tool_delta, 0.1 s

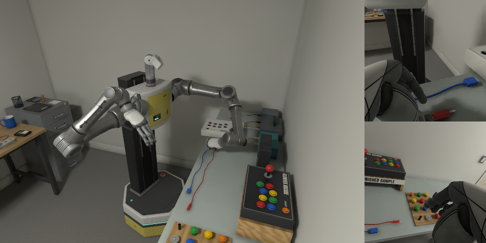R -175 571 933, 25 97 3, 55 -12 -83, 104, tips 9 -10 133, 25 112 135, 7 113 135, -11 113 131. L 211 874 1279, 18 84 51, 94 0 -34, 9, tips 17 -32 122, 18 -69 124, 7 -47 80, -11 -44 71. Base. Camera 904, -1 47 88, 100 1 0

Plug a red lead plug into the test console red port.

R500500500500500500500t500500500 L497501518500500500501t500499500i500500500m500500499r500500500 B500500500
